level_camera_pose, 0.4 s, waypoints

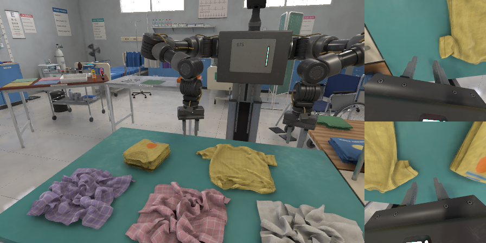R 35 389 830, 0 100 -1, -99 -1 -13, 41. L 461 388 741, 0 100 -1, -79 0 62, 40. Base. Camera 1277, 0 37 93, 100 0 0
R509597457500600499401499487041 L615597435500600499421500562040 B500500500

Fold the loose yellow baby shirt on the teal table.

R508597462500600500400500492041 L618596439500600500419500558040
